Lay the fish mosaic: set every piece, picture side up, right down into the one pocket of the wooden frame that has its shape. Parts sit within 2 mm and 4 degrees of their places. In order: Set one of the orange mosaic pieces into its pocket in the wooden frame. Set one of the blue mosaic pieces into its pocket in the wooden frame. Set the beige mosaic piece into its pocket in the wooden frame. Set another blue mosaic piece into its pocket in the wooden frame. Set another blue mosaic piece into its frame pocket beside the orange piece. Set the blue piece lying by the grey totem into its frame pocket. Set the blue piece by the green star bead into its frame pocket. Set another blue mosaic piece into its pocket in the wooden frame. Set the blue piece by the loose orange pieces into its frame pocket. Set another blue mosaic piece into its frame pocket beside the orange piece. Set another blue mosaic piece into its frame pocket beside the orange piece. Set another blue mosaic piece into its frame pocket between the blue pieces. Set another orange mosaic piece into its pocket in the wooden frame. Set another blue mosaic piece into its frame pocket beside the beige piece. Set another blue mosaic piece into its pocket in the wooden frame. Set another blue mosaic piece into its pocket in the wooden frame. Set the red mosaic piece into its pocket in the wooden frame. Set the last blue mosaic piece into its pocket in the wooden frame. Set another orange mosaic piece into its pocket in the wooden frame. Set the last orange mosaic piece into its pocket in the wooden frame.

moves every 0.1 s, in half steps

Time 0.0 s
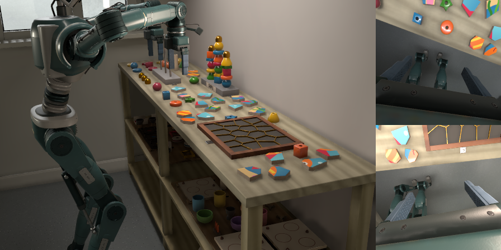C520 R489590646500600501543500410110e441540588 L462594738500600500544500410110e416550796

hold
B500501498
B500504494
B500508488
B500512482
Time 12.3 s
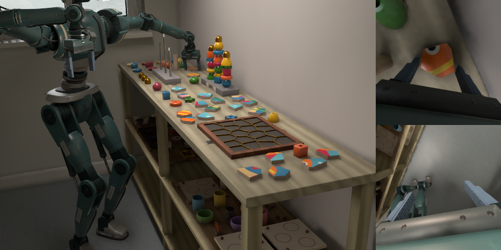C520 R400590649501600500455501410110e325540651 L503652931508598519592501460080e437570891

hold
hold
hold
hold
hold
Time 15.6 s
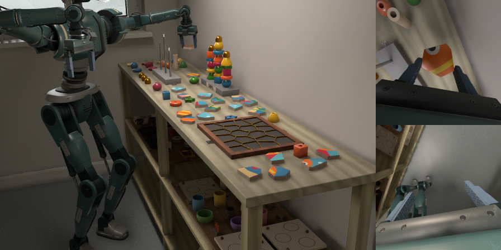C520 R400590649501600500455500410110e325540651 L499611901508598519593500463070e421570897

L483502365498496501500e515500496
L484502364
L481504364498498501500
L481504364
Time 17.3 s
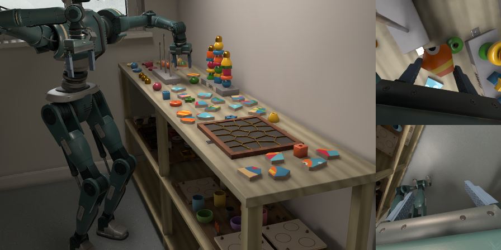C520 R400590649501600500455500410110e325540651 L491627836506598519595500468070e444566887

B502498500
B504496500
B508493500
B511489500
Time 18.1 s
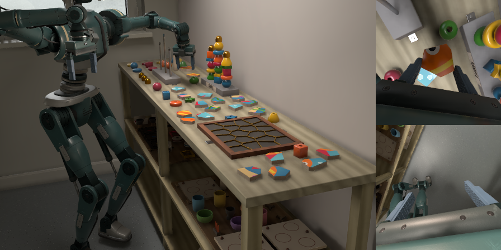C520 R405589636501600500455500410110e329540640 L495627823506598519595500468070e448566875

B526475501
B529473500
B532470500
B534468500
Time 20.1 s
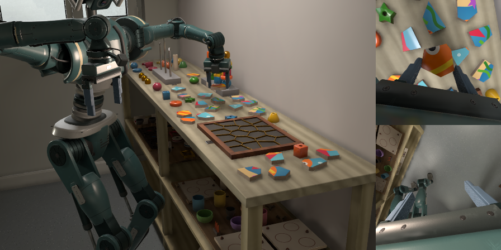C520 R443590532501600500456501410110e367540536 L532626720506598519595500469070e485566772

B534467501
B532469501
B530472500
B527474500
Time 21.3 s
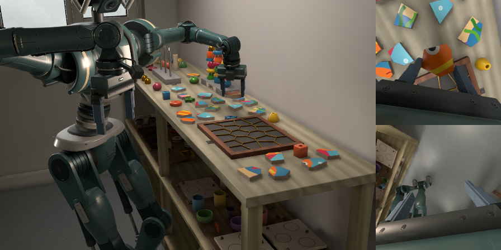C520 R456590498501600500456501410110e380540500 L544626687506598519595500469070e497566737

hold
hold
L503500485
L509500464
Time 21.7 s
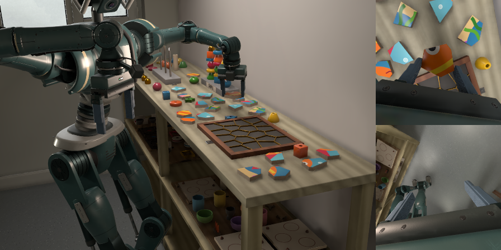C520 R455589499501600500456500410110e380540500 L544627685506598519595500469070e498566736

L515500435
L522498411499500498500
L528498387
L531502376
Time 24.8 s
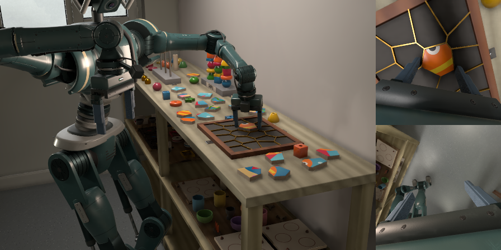C520 R456590499501600500456500410110e380540500 L554645644508598518595498469078e526573702

L489454530497506500500
L477452556497508503500
L464468588494510505500
L455486611494510505500
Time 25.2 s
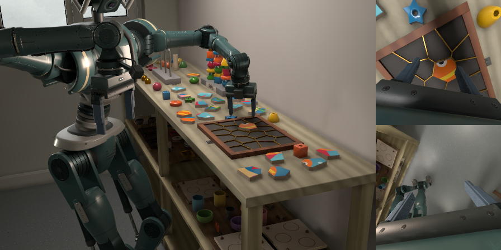C520 R456590499501600500456501410110e380540500 L549637657507599514593499463078e520569715

L452498622494512505500
L450500621494512505500
L450500621492512506500
L450500621492510506500
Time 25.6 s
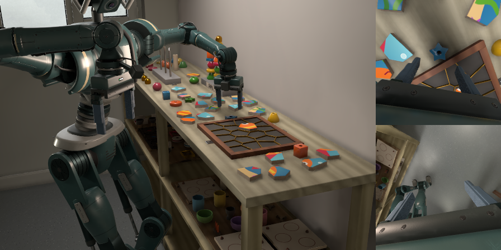C520 R456590499501600500456501410110e380540500 L539637683504600508589500455078e498568736

L452502622494510505500
Re500500500 L452502619494512505500e372496550
L452502614494512505500
L457506604494510502500
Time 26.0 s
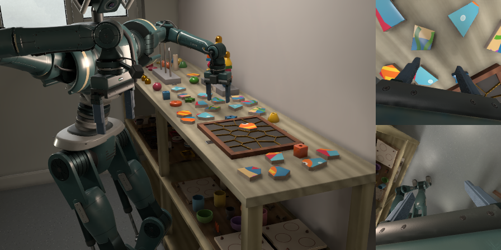C520 R456590499501600500456501410110e380540500 L529637707502600503586500448078e472566748

L465520585495508504500
L476532562497508503500
L487534534
L494528515498502501500
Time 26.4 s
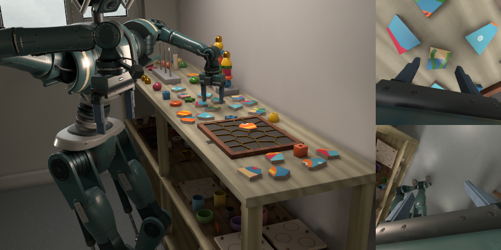C520 R456590499501600500456500410110e380540500 L524643718501600500583500445078e460565749

L498516504
hold
hold
L500500500
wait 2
L502500499
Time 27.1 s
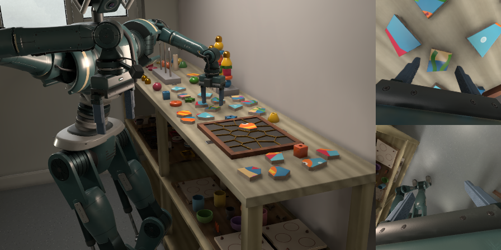C520 R456590499501600500456500410110e380540500 L524645719500600500583500445078e461565749

hold
L502500499
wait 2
L501506502500500500480e498508501
L500514503
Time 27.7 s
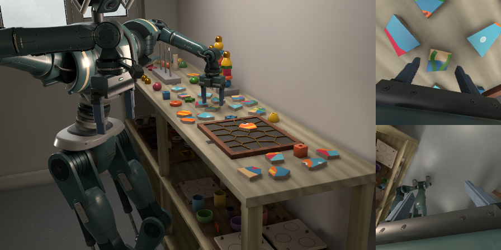C520 R456590499501600500456500410110e380540500 L524645718500600500583500445074e461565749

L500520503
L501522502
L500518500500498500500
L500514500
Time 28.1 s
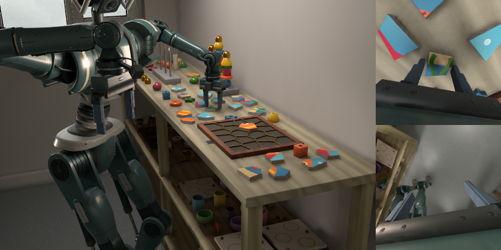C520 R456590499501600500456500410110e380540500 L524649719500600500583500445058e462566749

hold
hold
hold
L500500500500500500486
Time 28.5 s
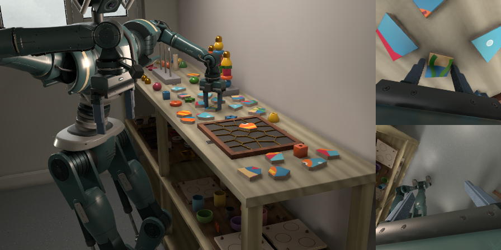C520 R456590499501600500456500410110e380540500 L524650719500600500584500445058e463565749

hold
hold
hold
hold
hold
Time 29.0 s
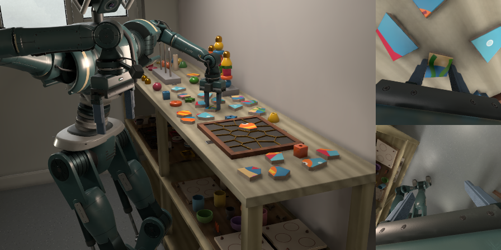C520 R456590499501600500456500410110e380540500 L524650719500600500584500445047e463565749

L500482500500498500500
L499462498500494500500
L501434486500476500500
L504418465500456500500e493506501
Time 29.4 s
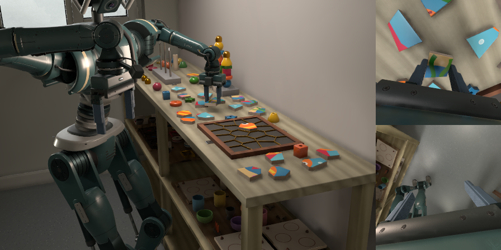C520 R456590499501600500456500410110e380540500 L525640717500600500590500456047e460565749

L510432426500440500500e529510497
L516460389500432500500e572510492
L519484368500428500500
L518496364500428500500
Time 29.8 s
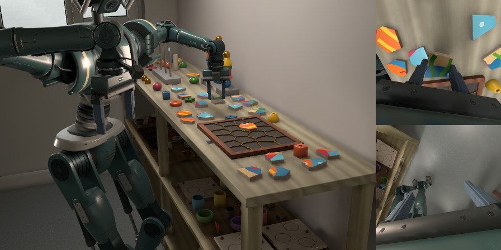C520 R456590499501600500456500410110e380540500 L528633694500600501600500502047e473567747

L519500361500426500500
L519500361499426498500
L519500361499426498500
L517500362500426500500e624500411
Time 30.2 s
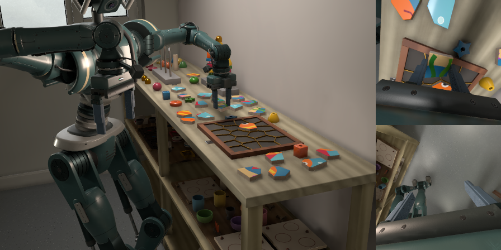C520 R456590499501600500456500410110e380540500 L532633665501600502585499552047e500568735

L517500362500426500500e615498397
L520500363499426498500e600500389
L520500363499426498500e586502382
L519498361499426498500
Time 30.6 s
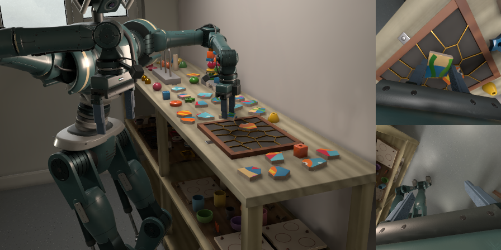C520 R456590499501600500456500410110e380540500 L536633637500600502548498588047e521568712

L517498362500426500500
L518500364500426500500
L518502370499428498500
L516508379499434498500
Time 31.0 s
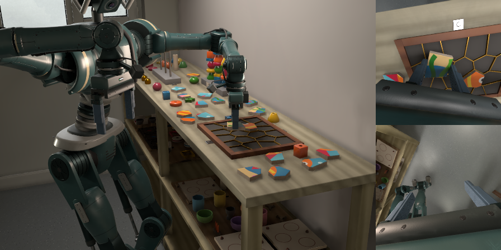C520 R456590499501600500456500410110e380540500 L539633609499600502498498600047e531569684

L512524403499444498500
L510538431499454498500
L509542464499468498500
L505534488499480498500
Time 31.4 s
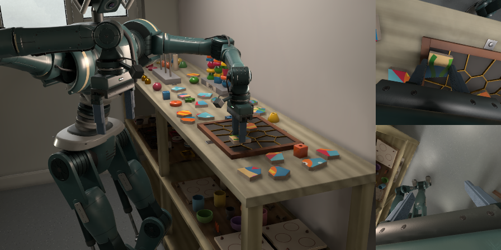C520 R456590499501600500456500410110e380540500 L541641596499600502469498595047e532574669

L502520499
L500508500
hold
hold
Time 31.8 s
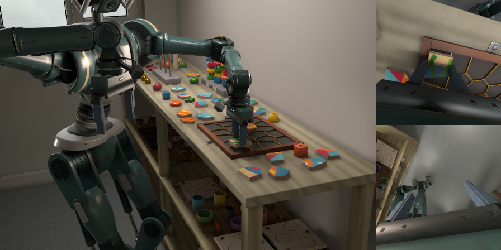C520 R456590499501600500456500410110e380540500 L541643596500600502467498594047e532575668

L500504500
L500512500
L500518500499500498500
L500520500
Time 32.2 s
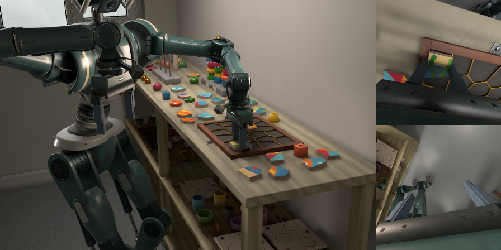C520 R456590499501600500456500410110e380540500 L541645596500600501467499594047e532576668

L500516500
L500512500e500498494
hold
L500500500
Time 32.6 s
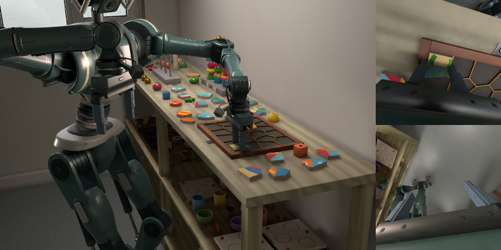C520 R456590499501600500456500410110e380540500 L541647596500600501467499594047e532576668

hold
hold
L500500500500500500510
L500500500500500500508
hold
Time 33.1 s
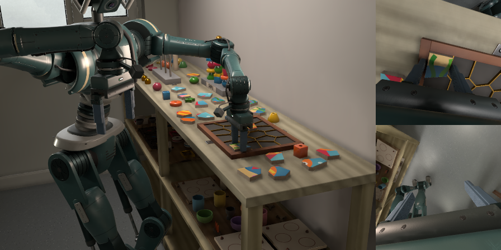C520 R456590499501600500456500410110e380540500 L541647596500600501467499594055e532576668

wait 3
L498484501500500500512
L500464503
L498436510
L494424524
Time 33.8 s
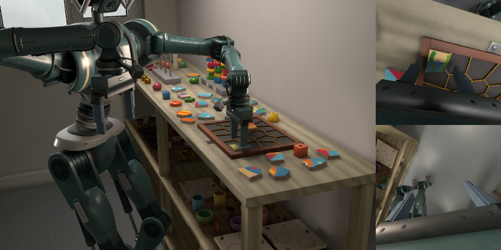C520 R456590499501600500456500410110e380540500 L541641597500600501467499594067e532573669

L482442565501498502500
L471478605
L465498629501498502500
L466500633500498500500
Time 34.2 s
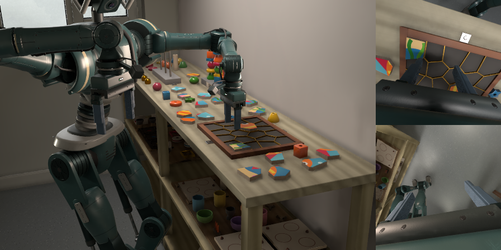C520 R456590499501600500456501410110e380540500 L536633615500600501466499594067e531569689

L463502633
L463502633501498502500
L463502633
L465502632501498502500
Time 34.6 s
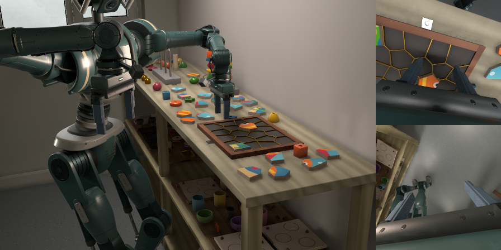C520 R456590499501600500456501410110e380540500 L529633642500600501465499594067e519569716

L463504633501496502500
L464502630
L465502632501498502500
L465500632501498502500
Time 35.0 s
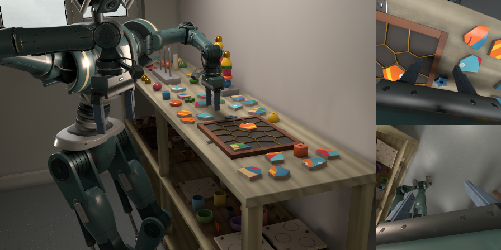C520 R456590499501600500456501410110e380540500 L521633670500600501463499593067e495567738

Re500500500 L465500632e346492565
L464500630500498500500e342494545
L465502629500496500500e346496528
L465502632
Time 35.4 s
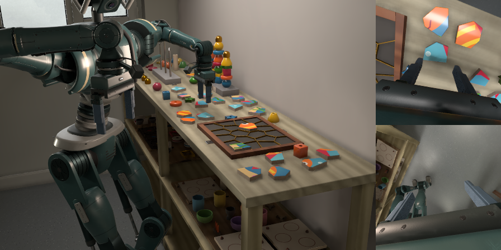C520 R456589499501600500456501410110e380540500 L514633697499600500461499592067e462566749

L467500631
L465500632502498499500
L464500630e402492481
L465500632501498502500e416496482
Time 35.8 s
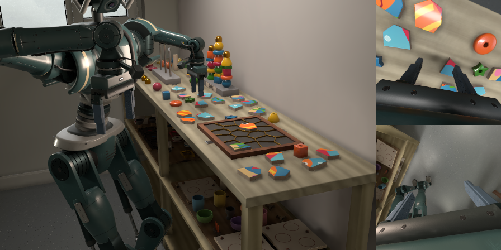C520 R456590499501600500456501410110e380540500 L506633724500600501460499592067e437563747

L467500631501498502500e440498482
L467500631500498500500e452498483
L465500629502498499500e468500487
L465500629502498499500e481504493
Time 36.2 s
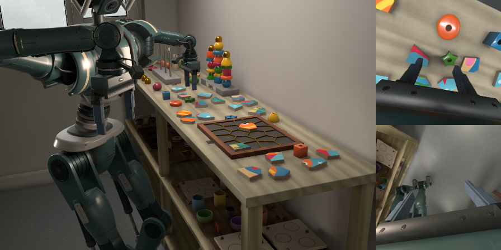C520 R456590499501600500456501410110e380541500 L499633752500600500458500591067e426563744

L466504623e496504498
L470514610501498502500e504508502
L483534572e510518505
L493554535
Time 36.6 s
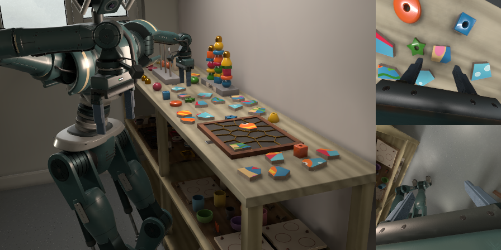C520 R456589499501600500456501410110e380540500 L493636773499600500457500590067e426565744

L499556511502500499500
L501540502
L503518500
L502506499
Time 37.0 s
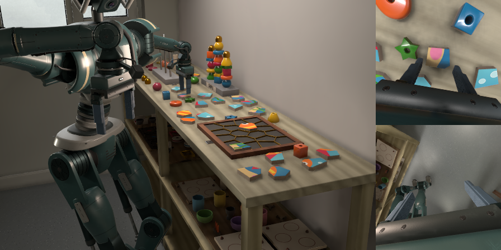C520 R456590499501600500456501410110e380540500 L493645775500600501457499590067e428568745

hold
hold
L498506501500498500500
L498512501
